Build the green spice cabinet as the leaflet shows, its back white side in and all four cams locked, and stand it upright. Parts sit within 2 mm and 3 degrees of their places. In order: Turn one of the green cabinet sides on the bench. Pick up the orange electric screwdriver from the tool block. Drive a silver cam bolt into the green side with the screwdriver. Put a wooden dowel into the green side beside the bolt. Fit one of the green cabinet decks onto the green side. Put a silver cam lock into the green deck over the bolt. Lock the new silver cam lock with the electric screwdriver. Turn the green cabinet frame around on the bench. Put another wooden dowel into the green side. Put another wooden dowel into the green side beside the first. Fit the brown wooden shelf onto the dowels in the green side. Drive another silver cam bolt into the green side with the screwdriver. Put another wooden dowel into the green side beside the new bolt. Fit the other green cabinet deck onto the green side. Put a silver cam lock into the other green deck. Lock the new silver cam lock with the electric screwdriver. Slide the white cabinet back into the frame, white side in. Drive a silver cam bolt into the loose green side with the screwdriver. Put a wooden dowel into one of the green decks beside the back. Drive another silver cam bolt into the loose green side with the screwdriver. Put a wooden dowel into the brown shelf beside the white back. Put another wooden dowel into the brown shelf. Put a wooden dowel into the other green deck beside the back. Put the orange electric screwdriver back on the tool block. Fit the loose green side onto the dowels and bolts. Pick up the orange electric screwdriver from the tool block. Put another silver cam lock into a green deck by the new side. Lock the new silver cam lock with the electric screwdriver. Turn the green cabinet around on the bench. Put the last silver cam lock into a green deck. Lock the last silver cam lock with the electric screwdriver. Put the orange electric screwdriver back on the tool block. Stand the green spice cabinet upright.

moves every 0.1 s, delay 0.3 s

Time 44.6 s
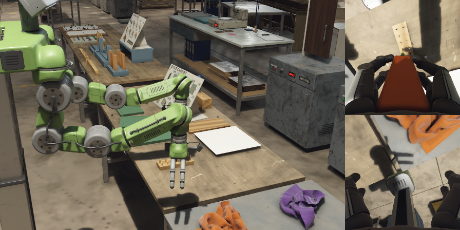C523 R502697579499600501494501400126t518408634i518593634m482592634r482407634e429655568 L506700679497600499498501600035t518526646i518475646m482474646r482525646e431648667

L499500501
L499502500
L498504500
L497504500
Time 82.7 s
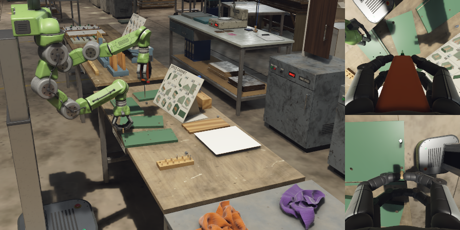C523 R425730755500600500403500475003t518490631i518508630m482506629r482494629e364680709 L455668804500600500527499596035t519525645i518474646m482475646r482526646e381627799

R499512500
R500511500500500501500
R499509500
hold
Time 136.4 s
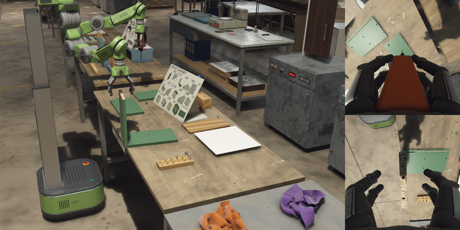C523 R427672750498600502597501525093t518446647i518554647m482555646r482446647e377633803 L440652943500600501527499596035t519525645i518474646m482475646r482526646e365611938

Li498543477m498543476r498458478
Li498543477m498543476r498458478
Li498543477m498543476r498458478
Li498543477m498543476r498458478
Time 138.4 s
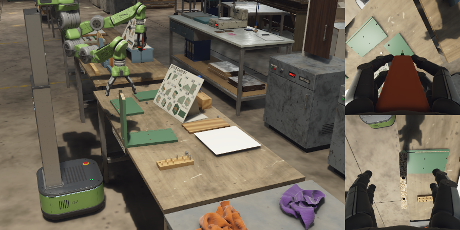C523 R427672750498600502597501525126t518426647i518574647m482574647r482426647e377633803 L440652943500600501527499596035t519525645i518474646m482475646r482526646e365611938

Li498543477m498543476r498458478 B494479505
Li498543477m498543476r498458478 B493475506
Li498543477m498543476r498458478 B492472507
Li498543477m498543476r498458478 B490468508
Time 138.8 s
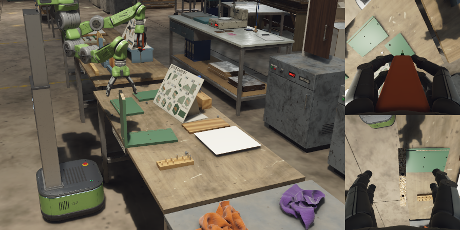C523 R428672748498600501597501526126t518426647i518574647m482574647r482426647e378633799 L439652941500600500526500597035t519525645i518474646m482475646r482526646e365611934

Li498543477m498543476r498458478 B489464509
Li498543477m498543476r498458478 B488461510
Li498543477m498543476r498458478 B488457511
Li498543477m498543476r498458478 B487454512
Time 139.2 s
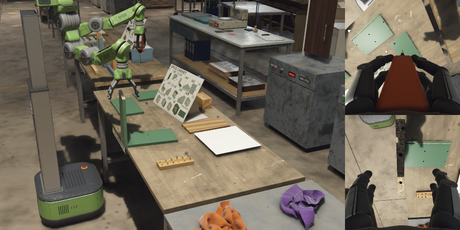C523 R432672737498600502596501528126t518426647i518574647m482574647r482426647e381633788 L440652930500600500524499597035t519525645i518474646m482475646r482526646e365611923

Li498543477m498543476r498458478 B486452513
Li498543477m498543476r498458478 B485449513
Li498543477m498543476r498458478 B485447514
Li498543477m498543476r498458478 B484445514
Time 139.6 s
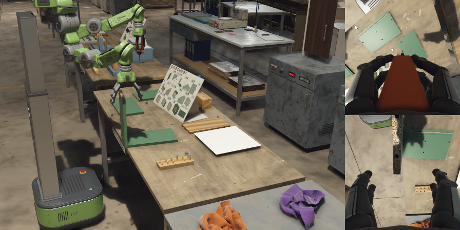C523 R439672722498600501595501531126t518426647i518574647m482574647r482426647e386633771 L439652915500600500521499598035t519525645i518474646m482475646r482526646e365611905

Li498543477m498543476r498458478 B483444515
Re501494500 Li498543477m498543476r498458478 B483442515
Re501494500 Li498543477m498543476r498458478 B483441515
Re500496501 Li498543477m498543476r498458478e502500500 B483441515
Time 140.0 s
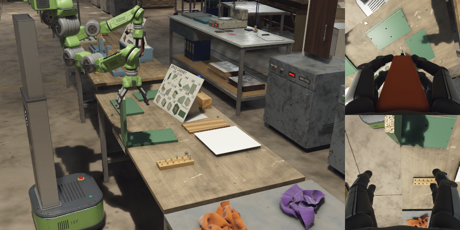C523 R448672704498600501594501535126t518426647i518574647m482574647r482426647e393633751 L440652897500600501517499599035t519525645i518474646m482475646r482526646e367611884

Li498543477m498543476r498458478 B483441515
Li498543477m498543476r498458478 B483442515
Li498543477m498543476r498458478 B483442515
Li498543477m498543476r498458478 B484443515
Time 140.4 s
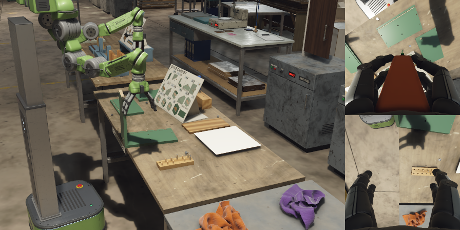C523 R458672684498600501592501540126t518426647i518574647m482574647r482426647e401632728 L442652876500600501512499599035t519525645i518474646m482475646r482526646e369611860

Li498543477m498543476r498458478 B484445514
Li498543477m498543476r498458478 B484447514
Li498543477m498543476r498458478 B485448513
Li498543477m498543476r498458478 B486450513
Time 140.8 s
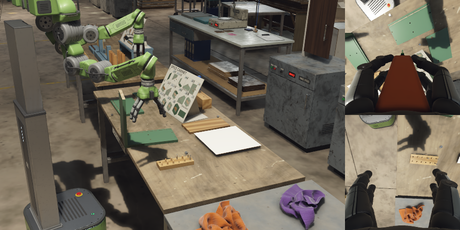C523 R470672665498600501590501544126t518426647i518574647m482574647r482426647e410631706 L444652856500600501507499600035t519525645i518474646m482475646r482526646e372611837

Li498543477m498543476r498458478 B487454512
Li498543477m498543476r498458478 B487457511
Li498543477m498543476r498458478 B488460510
Li498543477m498543476r498458478 B489462510
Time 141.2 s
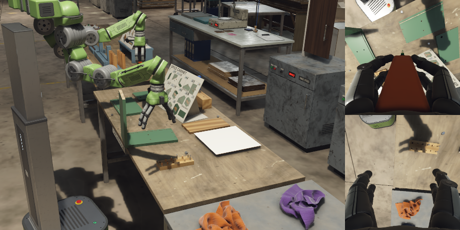C523 R481672648498600501588501547126t518426647i518574647m482574647r482426647e420631687 L448652838500600501503499600035t519525645i518474646m482475646r482526646e377611816

Li498543477m498543476r498458478 B490466509
Li498543477m498543476r498458478 B491471508
Li498543477m498543476r498458478 B492475506
Li498543477m498543476r498458478 B494479505
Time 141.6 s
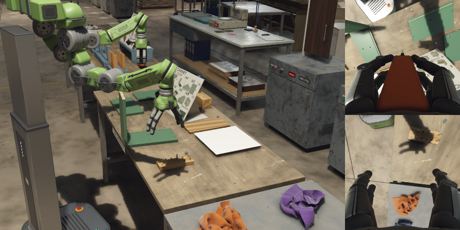C523 R490672635498600501586501550126t518426647i518574647m482574647r482426647e428631672 L451652824500600501500499600035t519525645i518474646m482475646r482526646e380611800

Li498543477m498543476r498458478 B495483504
Li498543477m498543476r498458478 B497488503
Li498543477m498543476r498458478 B498493502
Li498543477m498543476r498458478 B499497501
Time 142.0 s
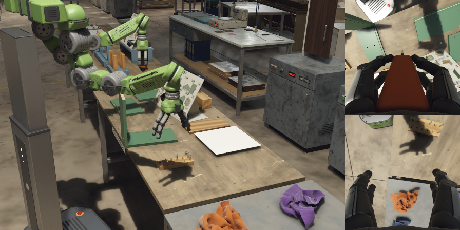C523 R496672626498600501585501552126t518426647i518574647m482574647r482426647e433631663 L453652815500600501498499600035t519525645i518474646m482475646r482526646e383611789

Li498543477m498543476r498458478
Li498543477m498543476r498458478
Li498543477m498543476r498458478
Li498543477m498543476r498458478
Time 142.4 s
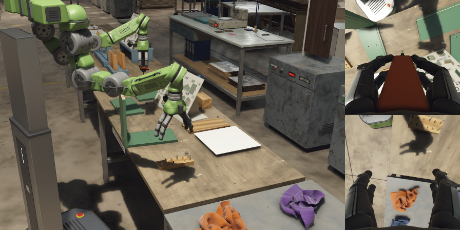C523 R498672624498600501585501553126t518426647i518574647m482574647r482426647e435631660 L454652812500600501497499600035t519525645i518474646m482475646r482526646e384611786

Li498543477m498543476r498458478
Li498543477m498543476r498458478
Li498543477m498543476r498458478
Li498543477m498543476r498458478
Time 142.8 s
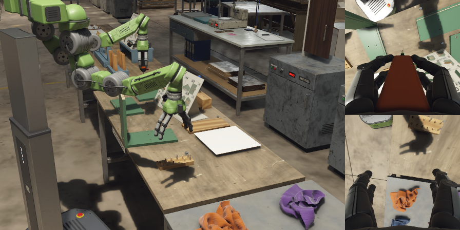C523 R498672625498600501585501553126t518426647i518574647m482574647r482426647e435631660 L454652813500600501497499600035t519525645i518474646m482475646r482526646e384611786

Li498543477m498543476r498458478
Li498543477m498543476r498458478
Li498543477m498543476r498458478
Li498543477m498543476r498458478
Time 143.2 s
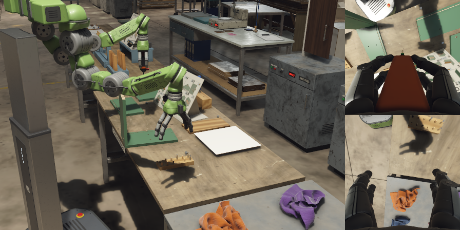C523 R498672624498600501585501553126t518426647i518574647m482574647r482426647e435631660 L454652812500600501497499600035t519525645i518474646m482475646r482526646e384611786

Li498543477m498543476r498458478
Li498543477m498543476r498458478
Li498543477m498543476r498458478
Li498543477m498543476r498458478
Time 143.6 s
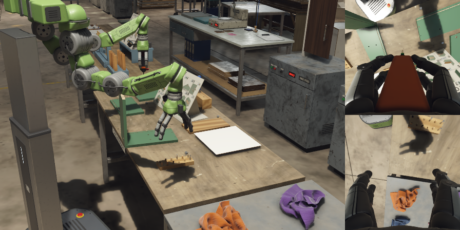C523 R498672624498600501585501553126t518426647i518574647m482574647r482426647e435631660 L454652812500600501497499600035t519525645i518474646m482475646r482526646e384611786

R498499501t500503500i500498500m500498500r500503500 Li498543477m498543476r498458478
R499502505t500508500i500492500m500492500r500508500 Li498543477m498543476r498458478
R499506510500499500500t500512500i500489500m500488500r500511500e499502506 Li498543477m498543476r498458478
R501513520t500511500i500489500m500489500r500511500e498508511 Li498543477m498543476r498458478
R502519531500498499500t500508500i500490500m500489500r500511500e496515516 Li498543477m498543476r498458478
R503525539500497499500t500506500i500490500m500489500r500511500 Li498543477m498543476r498458478
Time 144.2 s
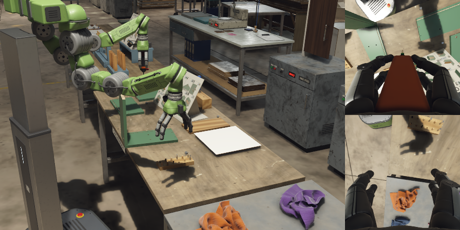C523 R498673626498600501585501553121t518432647i518568647m482568647r482432647e435632660 L454652812500600501497499600035t519525645i518474646m482475646r482526646e384611786

R504526542500497499500t500505500i500489500m500489500r500511500 Li498543477m498543476r498458478
R504528543500497500500t500505500i500490500m500489500r500511500 Li498543477m498543476r498458478
R504528543500497500500t500506499i500489498m500489496r500511497 Li498543477m498543476r498458478
R504528543500497499500t500508500i500489494m500489493r500511493 Li498543477m498543476r498458478
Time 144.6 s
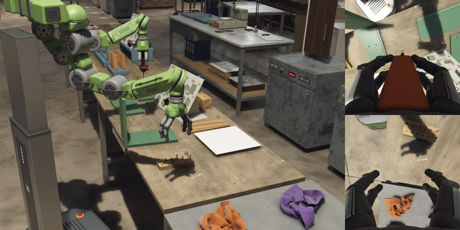C523 R500683640498600501583501556097t518443647i518555647m482554647r482445647e432638667 L454652812500600501497499600035t519525645i518474646m482475646r482526646e384611786

R504528543501497499500t500509500i500488489m500488487r500512487 Li498543477m498543476r498458478
R504528544501497499500t500509497i500488486m500488487r500512487 Li498543477m498543476r498458478
R504528544500497499500t500509493i500489490m500490491r500511491 Li498543477m498543476r498458478
R504528543500497499500t500508490i500490494m500490496r500510496 Li498543477m498543476r498458478
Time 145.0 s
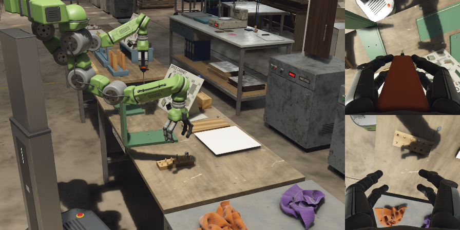C523 R503696659498600500580501560074t518451647i518541643m482540642r482460642e430647675 L454652812500600501497499600035t519525645i518474646m482475646r482526646e384611786

R504528543500497499500t500511487i500491498m500491499r500509498 Li498543477m498543476r498458478
R504528543500497499500t500510490i500494499m500494499r500506499 Li498543477m498543476r498458478
R504527544501497499500t500508494i500495499m500495499r500505499 Li498543477m498543476r498458478
R504527543501497499500t500506499i500496500m500497500r500503500 Li498543477m498543476r498458478
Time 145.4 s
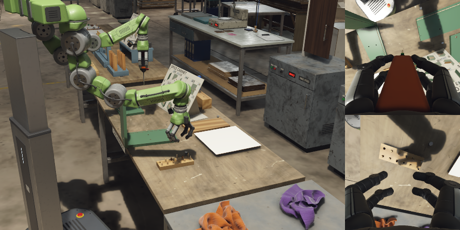C523 R506709678499600500578501563048t518463638i518527631m482526631r482474631e429653683 L454652812500600501497499600035t519525645i518474646m482475646r482526646e384611786

R504528543501497499500t500505500 Li498543477m498543476r498458478
R504526540500497499500t500505500 Li498543477m498543476r498458478
R503522535500498499500i500499499m500499499 Li498543477m498543476r498458478
R502515526501498499500t500505499i500495498m500495498r500505498 Li498543477m498543476r498458478
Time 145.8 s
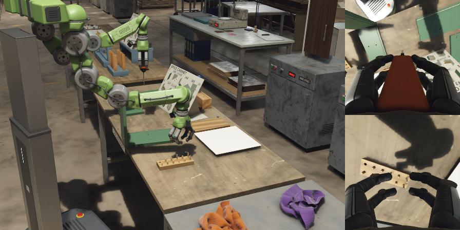C523 R508722698499600500575501567031t518474631i518521631m482520631r482480631e431656690 L454652812500600501497499600035t519525645i518474646m482475646r482526646e384611786

R501509516t500501500i500499500m500499500r500501500 Li498543477m498543476r498458478
R500503507t500502500i500501501m500501501r500499500 Li498543477m498543476r498458478
Li498543477m498543476r498458478
R498498499500500499500 Li498543477m498543476r498458478
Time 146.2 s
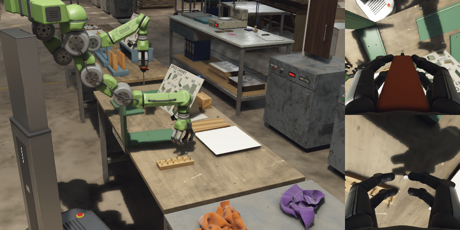C523 R510731711499600500572501569023t518479630i518518630m482518630r482482630e435656696 L454652813500600501497499600035t519525645i518474646m482475646r482526646e384611786

Ri500501500m500501500 Li498543477m498543476r498458478
Li498543477m498543476r498458478
Li498543477m498543476r498458478
Li498543477m498543476r498458478
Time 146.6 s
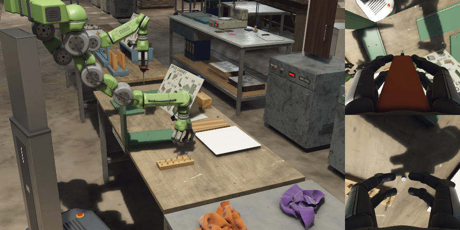C523 R510731712500600500572500569024t518480630i518519631m482519631r482480630e435656696 L454652812500600501497499600035t519525645i518474646m482475646r482526646e384611786

Li498543477m498543476r498458478
Li498543477m498543476r498458478
Li498543477m498543476r498458478
Li498543477m498543476r498458478
Li498543478m498543477r498458479
R499500500 Li498543478m498543477r498458479
R499504500500499500500 Li498543477m498543476r498458478
R499508500500498500500 Li498543477m498543476r498458478
R500514501500497500500 Li498543477m498543476r498458478
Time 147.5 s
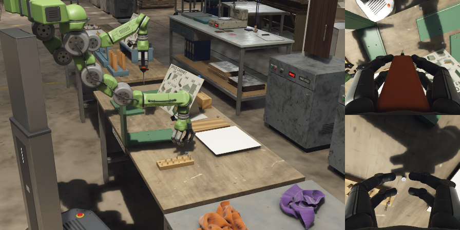C523 R510731712500600500572500569024t518480630i518520631m482520631r482480630e435656696 L454652812500600501497499600035t519525645i518474646m482475646r482526646e384611786

R501518501500497500500 Li498543477m498543476r498458478
R500517501500498499500 Li498543477m498543476r498458478
R499512501 Li498543477m498543476r498458478
R498509500 Li498543477m498543476r498458478
